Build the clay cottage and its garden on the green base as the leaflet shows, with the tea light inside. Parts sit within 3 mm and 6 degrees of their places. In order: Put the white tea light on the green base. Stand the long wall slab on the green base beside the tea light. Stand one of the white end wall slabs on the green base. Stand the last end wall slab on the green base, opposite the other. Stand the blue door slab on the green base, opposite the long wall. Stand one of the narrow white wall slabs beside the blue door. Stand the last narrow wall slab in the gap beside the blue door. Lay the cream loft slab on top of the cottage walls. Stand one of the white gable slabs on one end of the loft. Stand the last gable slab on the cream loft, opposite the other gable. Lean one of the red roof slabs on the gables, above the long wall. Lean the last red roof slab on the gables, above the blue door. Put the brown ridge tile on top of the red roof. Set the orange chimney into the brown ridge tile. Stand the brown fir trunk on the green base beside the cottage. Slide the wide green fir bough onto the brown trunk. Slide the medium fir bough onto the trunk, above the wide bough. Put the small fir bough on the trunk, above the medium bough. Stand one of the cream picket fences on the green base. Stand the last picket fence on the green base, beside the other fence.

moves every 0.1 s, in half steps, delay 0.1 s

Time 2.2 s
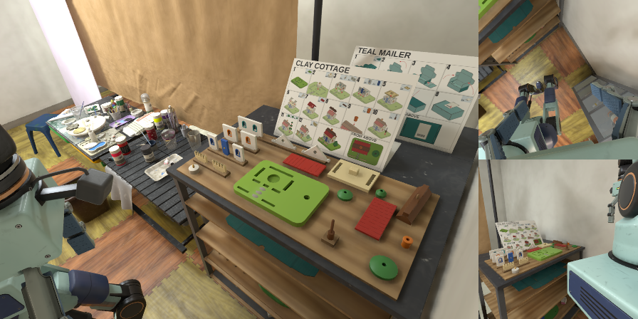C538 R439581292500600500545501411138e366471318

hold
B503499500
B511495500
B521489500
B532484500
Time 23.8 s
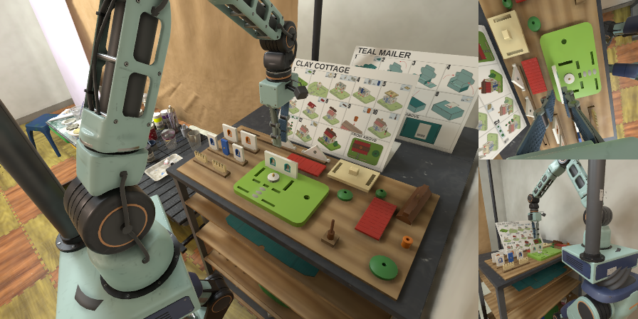C538 R516614414499600500433499425020e472497355

hold
hold
hold
hold
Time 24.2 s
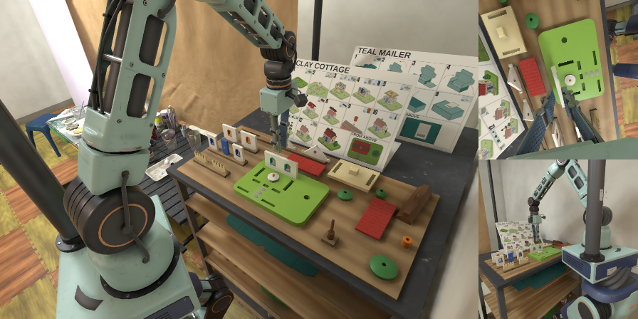C538 R516615414499600500433499425020e472497355

R498500504 B500498500
R496500511 B500495500
R494500512 B500492500
R493500511 B500492500
R495500507
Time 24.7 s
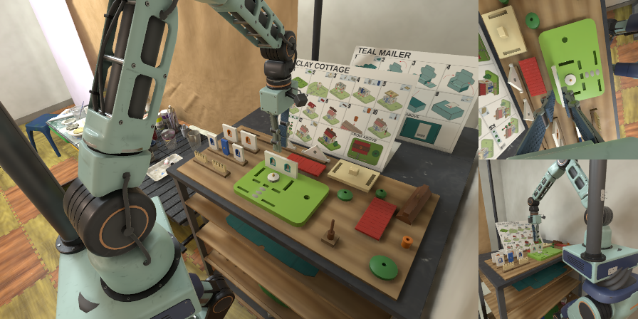C538 R516615414500600500433500425020e473498354

hold
hold
hold
R498500504
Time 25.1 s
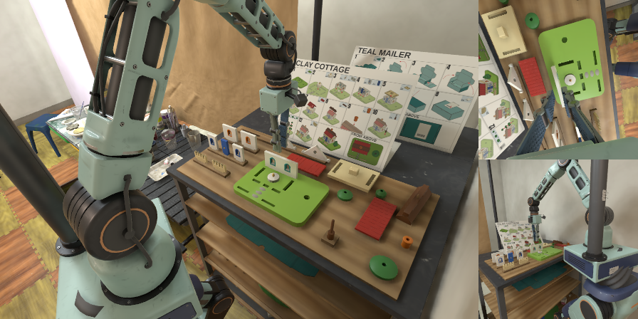C538 R516615414499600500433500425020e474498354

R482500525
R463498550500500500504
R447498571
R438498583
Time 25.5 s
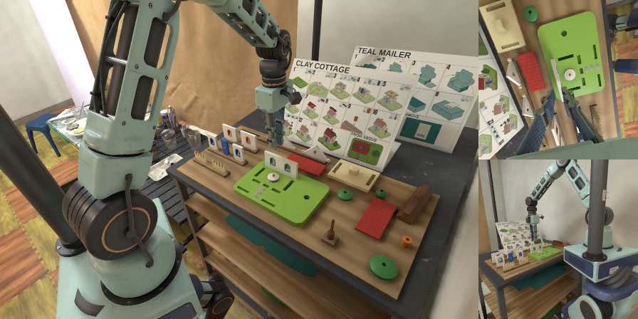C538 R509615424499600500433499425024e472500359

R435496588
R437496587
R437498587
R437498587
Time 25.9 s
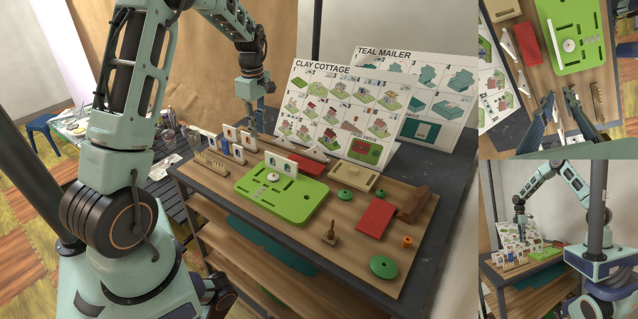C538 R497614440500600499433499425024e468505369

R436498590
R438498586
R440506585
R442514580
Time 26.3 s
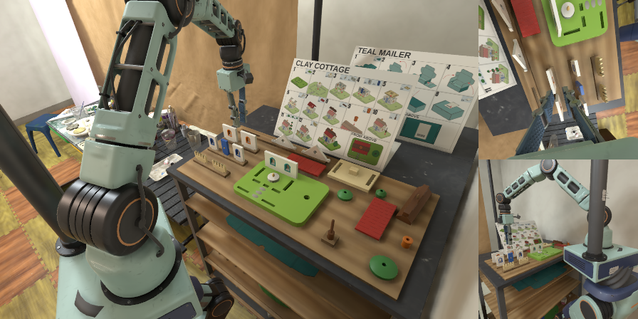C538 R481614462500600499433499425024e463514382

R457532558
R475542533
R491530515
hold
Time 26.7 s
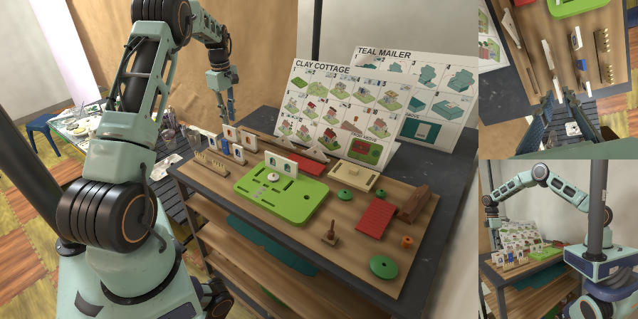C538 R474621470500600499433499425024e461522389

R500500500
R500500497501500502500
hold
hold
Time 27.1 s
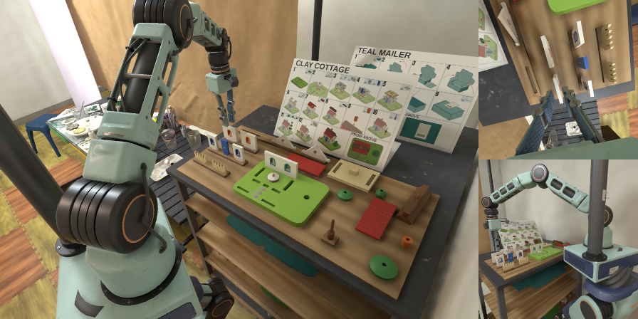C538 R474621470499600500433499425024e461522389

hold
R500516500
R500532500500502500500
R500540500
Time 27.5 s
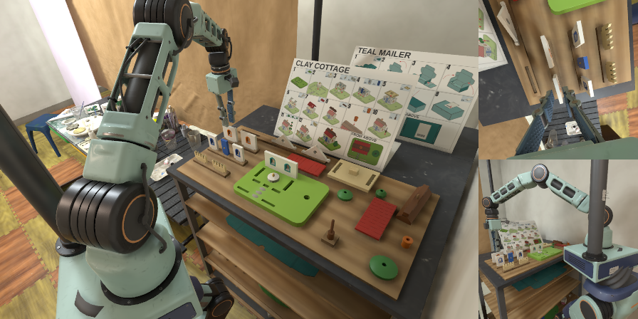C538 R474624470499600500433499426024e461523390

R500534500e509512505
R500524500
R500514500
R500506500
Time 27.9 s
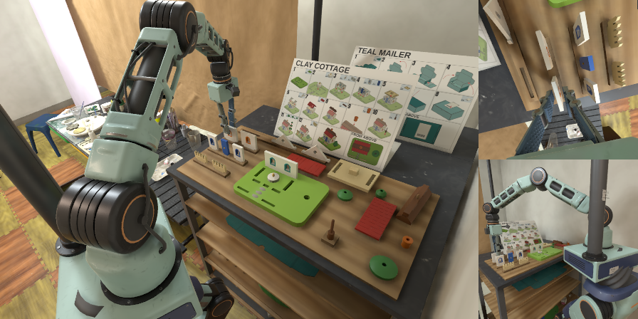C538 R474630470499600500433499426024e462525391

hold
hold
R500500500502500499476
hold
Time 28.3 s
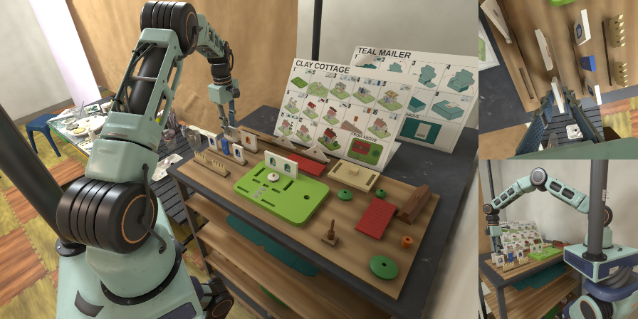C538 R474630470499600500433500426024e462525391

hold
hold
hold
hold
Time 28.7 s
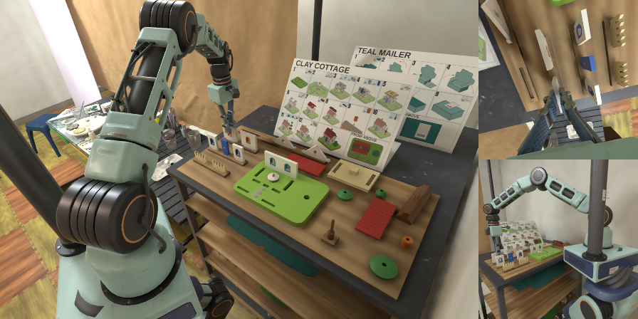C538 R474630470499600500433500426009e462525391

R500496500
R500474500
R500448500500498500500
R502428496500488500500
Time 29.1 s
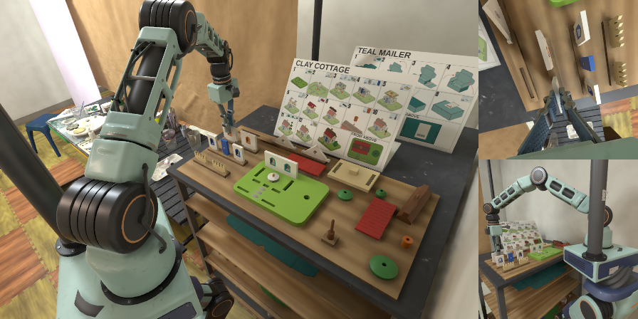C538 R474625470499600500433500426009e462522389

R505420491498476501500
R509426480498470501500
R512444470500468500500
R515456462500466500500
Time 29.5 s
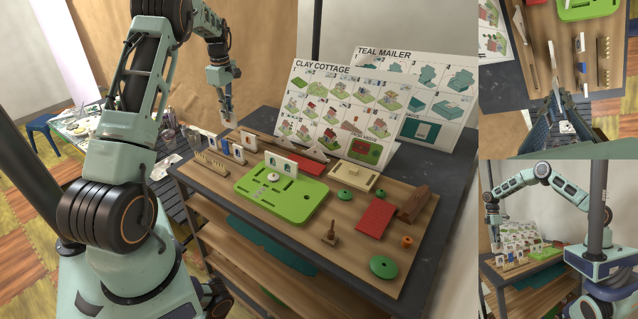C538 R476610466499600501450500413009e463515383

R518462455500466500500
R521470452498466501500
R521474450497464500500
R521480447497464500500
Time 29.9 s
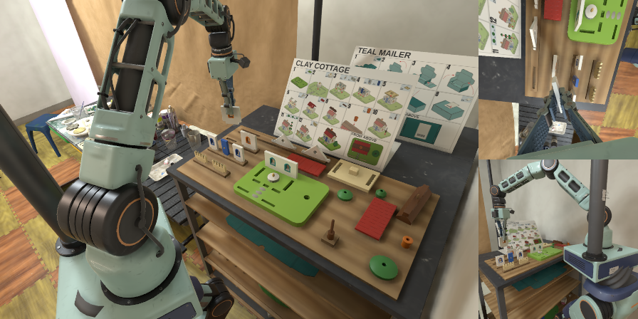C538 R481602456499600500475500403009e465506373

R521486447500464500500
R524490447500464500500
R523490448498464501500
R521492447497464500500
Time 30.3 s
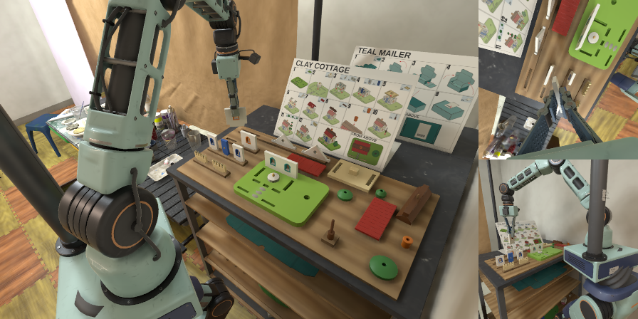C538 R486600444499600501503501400009e466500363

R523496446499464498500
R523500446500464500500
R523502446498464501500
R523506446498464501500
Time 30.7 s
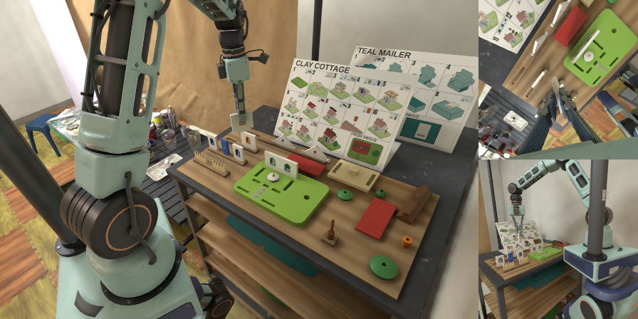C538 R490600433499600501527501404009e467496354

R523510446499464498500
R523518446499464498500
R521526450500466500500
R519536457498468501500
